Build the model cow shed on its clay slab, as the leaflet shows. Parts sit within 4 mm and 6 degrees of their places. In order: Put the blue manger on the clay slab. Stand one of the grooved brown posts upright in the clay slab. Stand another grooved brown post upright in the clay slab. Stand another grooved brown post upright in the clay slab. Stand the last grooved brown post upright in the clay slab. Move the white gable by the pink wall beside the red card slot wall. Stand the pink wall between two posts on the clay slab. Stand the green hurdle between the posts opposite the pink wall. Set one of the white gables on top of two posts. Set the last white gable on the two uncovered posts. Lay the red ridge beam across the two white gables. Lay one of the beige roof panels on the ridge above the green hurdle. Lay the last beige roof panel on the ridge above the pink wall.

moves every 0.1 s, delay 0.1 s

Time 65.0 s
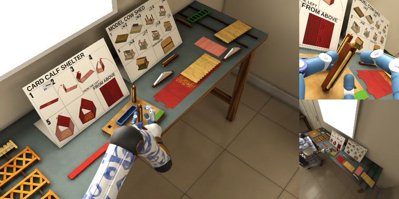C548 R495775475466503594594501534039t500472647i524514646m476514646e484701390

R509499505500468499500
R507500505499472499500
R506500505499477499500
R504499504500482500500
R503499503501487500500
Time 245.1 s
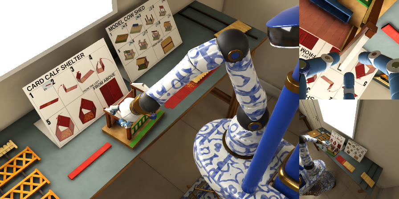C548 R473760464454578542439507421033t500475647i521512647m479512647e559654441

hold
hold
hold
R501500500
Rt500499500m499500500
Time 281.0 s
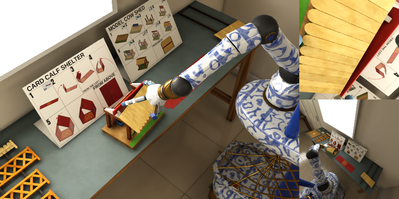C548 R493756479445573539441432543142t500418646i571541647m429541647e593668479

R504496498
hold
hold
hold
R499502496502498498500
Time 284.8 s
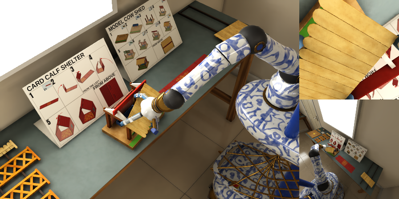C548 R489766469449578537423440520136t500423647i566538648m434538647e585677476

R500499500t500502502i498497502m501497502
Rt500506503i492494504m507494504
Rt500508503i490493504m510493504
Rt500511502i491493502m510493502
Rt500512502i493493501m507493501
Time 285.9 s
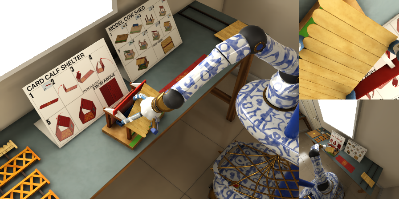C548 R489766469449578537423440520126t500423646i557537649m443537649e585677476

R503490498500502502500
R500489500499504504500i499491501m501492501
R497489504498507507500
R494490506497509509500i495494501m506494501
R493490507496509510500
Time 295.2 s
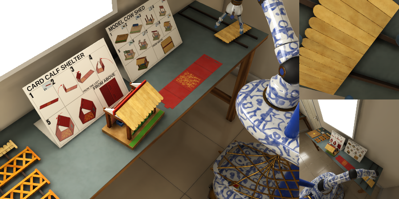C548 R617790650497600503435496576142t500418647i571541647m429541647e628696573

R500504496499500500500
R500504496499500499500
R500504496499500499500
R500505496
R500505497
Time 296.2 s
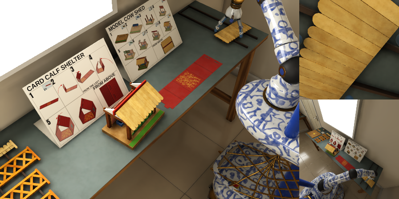C548 R617794648498600501435498576142t500418647i571541647m429541647e628696573

R500505500
R500504500
R500504500
R500504500
R500505500
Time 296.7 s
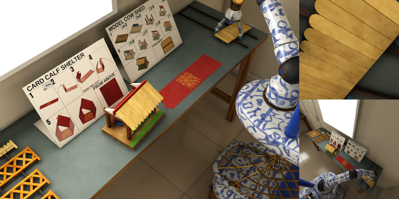C548 R617797648498600501435498576142t500418647i571541647m429541647e628698574

R500505500
hold
R500500500
hold
hold
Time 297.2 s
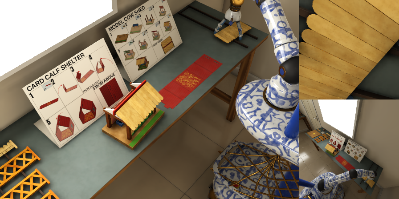C548 R617798648499600501435498576142t500417646i571541647m429541647e627699574

Rt500501501
hold
Rt500502500
R500500500t500504500i497498500m503499500
R501499500500500500500t500509500i492496500m508496500
R501498500499501500500t500512500i490494499m510494499
Rt500508500i496498500m504497500
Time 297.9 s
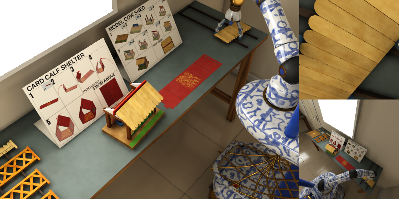C548 R617798648499600500435499576134t500424646i564538647m436538647e628699575

Rt500501502i499499502m501499502
Rt500503503i494495504m505496504
Rt500507503i491493504m509493504
Rm508494503
Rt500511502i491493502m507493501
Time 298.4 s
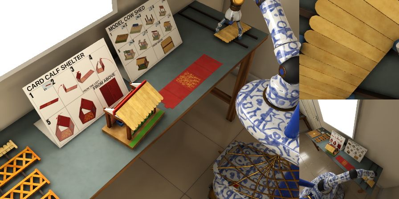C548 R617798648499600500436499576132t500424647i563538648m438538649e628699575

Rt500511502
Rt500510502i492492502
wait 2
R501487499
R500474498501502501500
R498465494504509503500i494492502m506492502
R495461490507517505500i494493501m506493502
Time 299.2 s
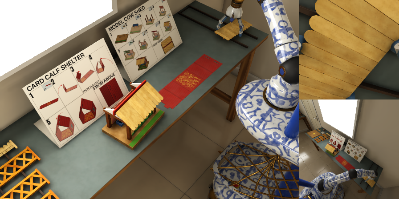C548 R617791647497600501438497578128t500424647i560537649m441537648e628696573

R492458484508525507500
R489457479508530508500
R486459475506532509500i498494501m503493501
R485461472504533509500
R483464470502533509500
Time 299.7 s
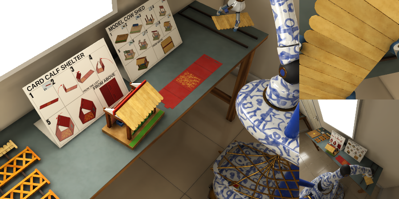C548 R611770638490598519484479597126t500423647i557537649m443537649e627673556

R481467467501533509500i498492501m502492501
R480471465499533508500
R480474465497533507500
R481480469496529505500
R483486473496524503500i499492501m501491501
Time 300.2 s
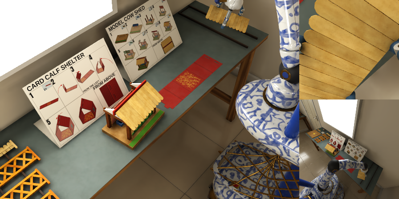C548 R602754621491596526544480588126t500423647i558537649m442537649e623659534

R488491480497518502500
R492494486498512501500
R496497493499506500500i495494501m505494501
R498499498499502500500
hold
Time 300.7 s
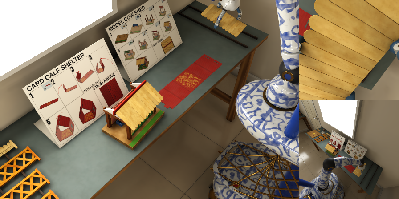C548 R597750613495597525564484575126t500423647i557536649m443536649e621656526

R500500500
R500499500
R500495500e499495499
R500487500e499487499
R500479500e500480499
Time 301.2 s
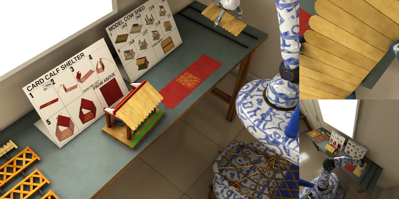C548 R597749613495597525564484575125t500423647i556537649m443537649e621655526

R500474500e501477499
R500473500e501477499
R500476500e501478499
R500480500e500479500
R500486500e498480502
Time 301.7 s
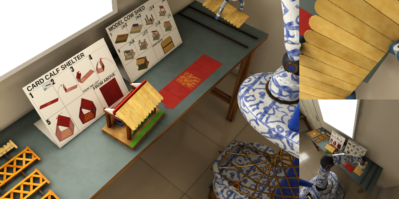C548 R597736613495597524564484575125t500423647i556537649m443537649e621644525

hold
hold
hold
hold
hold
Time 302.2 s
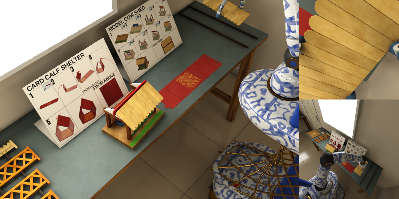C548 R597734613495597524564484575125t500423647i556537649m443537649e621639526

B500501500
B501505500
B503511500
B505519500
B506527500
B507534500
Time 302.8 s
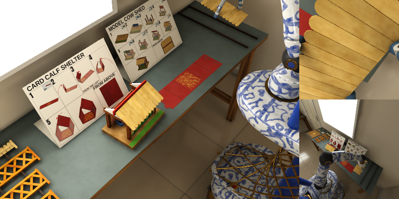C548 R593734611495597524564485575125t500423647i556537649m443537649e617639523

B509540499
B511546499
B512551499
B513556500
B514560500
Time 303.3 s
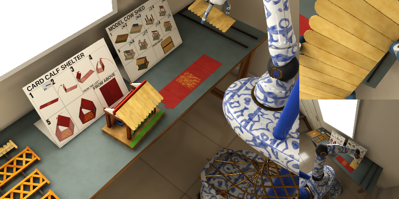C548 R575734598495597524564485575125t500423647i556537649m443537649e599639511

B514563500
B515564499
B515565499
B515566499
B515566500
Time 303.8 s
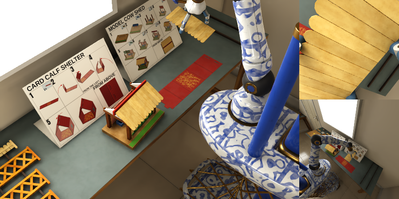C548 R548734579495597524564484575125t500423647i556537649m443537649e571639492

B515565500
Ri497492501 B514563500
B514559499
B513555499
Ri496494502 B512551499
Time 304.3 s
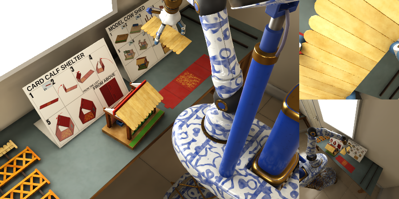C548 R519734559495597525564484575125t500423647i556537649m443537649e543639472

B510546500
B509539500
B507532500
B506526500
B504519500
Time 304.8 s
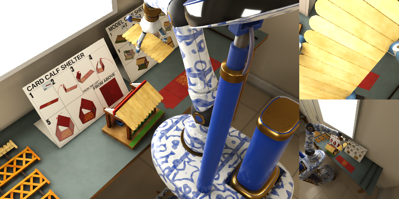C548 R500734546495597525565484575125t500423647i556537649m444537649e524639459

B503511500
hold
hold
Ri497493501m504494502
hold
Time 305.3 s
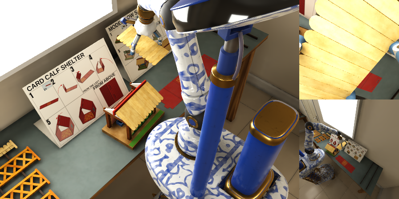C548 R496734543495597525565484575125t500423647i556537649m444537649e519639456

hold
hold
R497498494499505500500
R492497488498510500500
R486496480497516500500
R483496475496521499500
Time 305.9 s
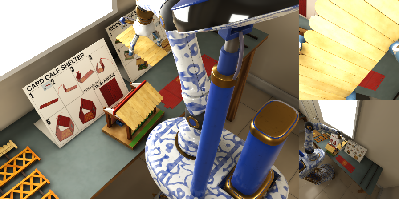C548 R495733541497597524570485570125t500423647i556537649m444537649e519639455

R480498468494526497500
R477500464492530495500
R476504463492532493500
R477508465492532491500
R479512467491531488500
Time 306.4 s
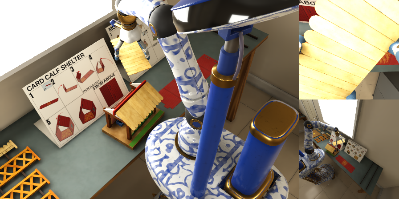C548 R484733524512598512594484532125t500423647i556537649m444537649e510640449

R481516468491530486500
R482519470492529484500
R484521472492528483500
R486524474493527481500
R490527477494525480500
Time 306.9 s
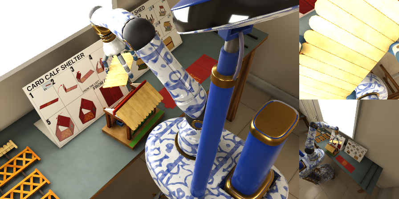C548 R475740507538592486590460484125t500423647i556537649m444537649e491653451

R493526481496521482500
R496524485497518485500
R500522489498513489500
R502519492499508493500
R502511495499504496500
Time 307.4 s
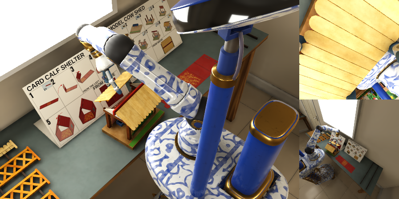C548 R472753497554576463564435459125t500423647i556537649m444537649e477671457

hold
R500501500
hold
hold
R501500499499500499500
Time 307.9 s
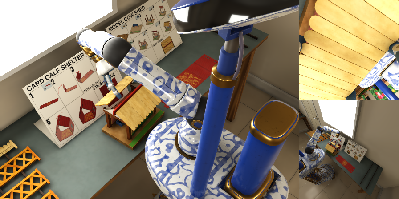C548 R472756496555573461560432457125t500423647i556537649m444537649e475674457

R502501497498500496500
R503502496497500495500
R503502496496500495500
R504502496496501495500
R503502496496501495500
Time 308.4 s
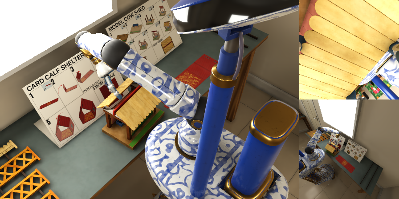C548 R474756494560567457555426461125t500423647i556537649m444537649e474677458

R502502497
R502503499
R502504499
R501504499
R501503499
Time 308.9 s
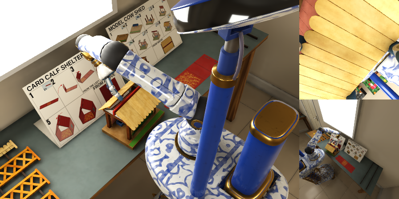C548 R475758493562564455552423462125t500423647i556537649m444537649e473680459

R502503499
R501502499
hold
hold
hold
R500500500499500498500
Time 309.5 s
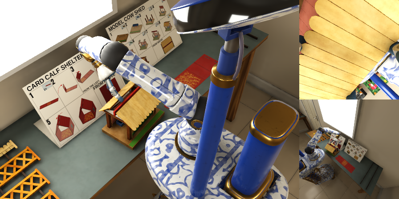C548 R475759493562564455552423462124t500423647i556537649m444537649e473680459

R500500501498500497500t500508502i498495501m502495501
R500500501498500497500t500503501i499498500m501498500
Rt500499500i501500500m499500500
Rt500498500i501500500m499500500
Rt500498500i502500501m498500501
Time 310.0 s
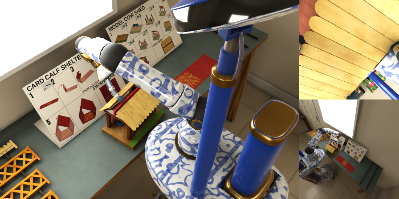C548 R475759493564561454549421463127t500422646i556538649m443538649e472682460

Rt500498500i502501501m498501501
Rt500495500i506502500m494502500
Rt500496500i509502499m492502499
Rt500499500i509501498m491501498
Rt500502501i506500498m493501498
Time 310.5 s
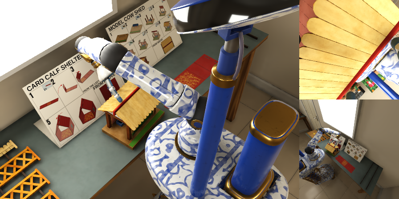C548 R475759493564561454549421463142t500415646i565541649m435540649e472682460

Ri504500498
Rt500501500m497500498
Rt500501500i502500499
Rm499500499
hold
hold
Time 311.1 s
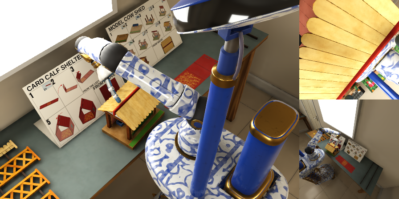C548 R475759493564561454549421463142t500418647i571541647m429541647e472682460

R499499500
R495496503
R491492507
R489491509
R490492507
R494495504
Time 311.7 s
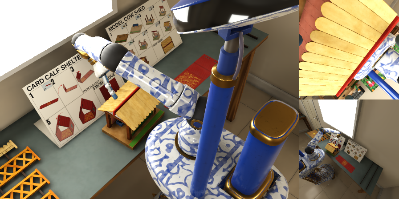C548 R471756496564561454549421463142t500418647i571541647m429541647e472684462

hold
hold
hold
R498491502502500503500
R496480503505499507500
R498469500508499512500
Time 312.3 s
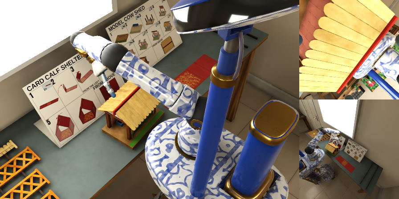C548 R470754497564562455550422463142t500418647i571541647m429541647e473684463

R503462496511499516500
R512456490515499519500
R519455484517499521500
R520458483515500520500
R517464487512500517500
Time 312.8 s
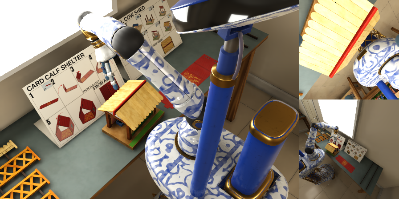C548 R473735494542587473570450449142t500418647i571541647m429541647e488654446

R511472492509499512500
R506480494506499507500
R502489497503500503500
hold
hold
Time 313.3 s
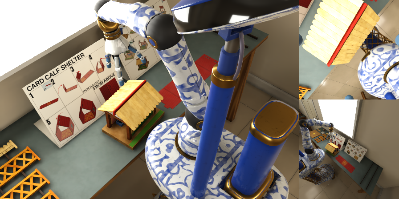C548 R478723490523596487578473444142t500418647i571541647m429541647e510638436

R500500500
hold
hold
hold
hold
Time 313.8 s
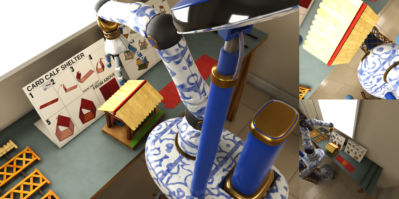C548 R477723490524596487578473444142t500418647i571541647m429541647e510638436

hold
hold
hold
hold
hold
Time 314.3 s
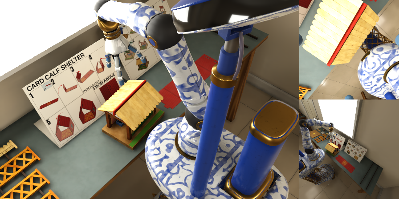C548 R477723490524596487578473444142t500418647i571541647m429541647e510638436

done
